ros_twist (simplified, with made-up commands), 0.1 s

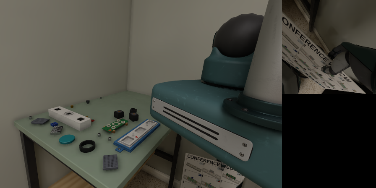R 188 -440 531, -35 34 -87, 53 -69 -49, 31, tips 15 24 125, 21 70 125, 4 69 125. Base. Camera -107 387 1133, 79 -55 -26, -55 -83 8

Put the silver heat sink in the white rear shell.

twist: {linear: {x: 0.045, y: -0.056, z: 0.130}, angular: {x: 0.08, y: 0.00, z: 0.00}}
gripper: {position: 0.031}
thumb: {thumb_x: 0.000, thumb_y: 0.000, thumb_z: 0.000}
index: {index_x: 0.000, index_y: 0.000, index_z: 0.000}
middle: {middle_x: 0.000, middle_y: 0.000, middle_z: 0.000}
cmd_vel: {linear: {x: 0.000, y: 0.000}, angular: {z: 0.00}}
